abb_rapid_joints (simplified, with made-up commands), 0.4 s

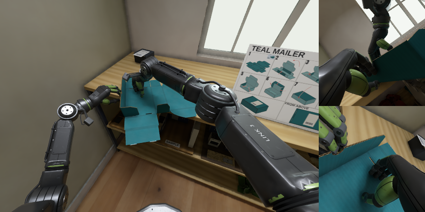R joints 85 -6 -83 37 75 -53 13, 663 89 878, 0 2 -100, 85 53 1, 44, tips 15 17 124, 21 76 125, 4 76 125, -12 77 122, -27 79 109. L joints 25 20 1 89 84 -52 -55, 603 186 897, 55 -53 -64, -46 44 -77, 14, tips 15 -31 124, 21 -58 124, 4 -63 125, -12 -63 122, -28 -65 109. Torso joints 339. Base. Camera 102 -1 1311, 72 -3 -70, -4 -100 0
T_ROB_R: MoveAbsJ [85.1,-5.7,-83.2,36.9,74.6,-53.3,12.8], v10, fine, tool0;
T_ROB_R: g_MoveTo 44.1;
T_ROB_R: Set_thumb [14.7,17.2,124.4];
T_ROB_R: Set_index [21.0,76.4,125.0];
T_ROB_R: Set_middle [4.2,76.3,125.5];
T_ROB_R: Set_ring [-12.4,77.1,121.7];
T_ROB_R: Set_little [-27.4,78.5,109.4];
T_ROB_L: MoveAbsJ [25.2,20.4,1.3,89.3,84.1,-52.3,-55.0], v10, fine, tool0;
T_ROB_L: g_MoveTo 14.2;
T_ROB_L: Set_thumb [14.6,-31.2,124.5];
T_ROB_L: Set_index [20.9,-58.0,124.1];
T_ROB_L: Set_middle [4.1,-62.8,125.3];
T_ROB_L: Set_ring [-12.5,-62.8,121.8];
T_ROB_L: Set_little [-27.8,-65.0,109.4];
Set_torso [338.6];
Set_base [0.0,0.0,0.0];

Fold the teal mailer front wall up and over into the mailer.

T_ROB_R: MoveAbsJ [84.0,-5.1,-83.9,37.8,73.6,-51.9,13.7], v20, fine, tool0;
T_ROB_R: g_MoveTo 45.4;
T_ROB_R: Set_thumb [15.4,15.7,124.9];
T_ROB_R: Set_index [21.0,76.5,125.0];
T_ROB_R: Set_middle [4.1,76.7,125.7];
T_ROB_R: Set_ring [-12.4,77.3,121.8];
T_ROB_R: Set_little [-27.4,78.7,109.4];
T_ROB_L: MoveAbsJ [23.0,20.8,4.3,83.7,90.2,-54.3,-64.6], v150, fine, tool0;
T_ROB_L: g_MoveTo 95.7;
T_ROB_L: Set_thumb [14.6,5.9,124.6];
T_ROB_L: Set_index [20.5,-115.7,118.9];
T_ROB_L: Set_middle [4.0,-97.2,125.6];
T_ROB_L: Set_ring [-12.5,-93.3,122.9];
T_ROB_L: Set_little [-27.9,-95.7,106.9];
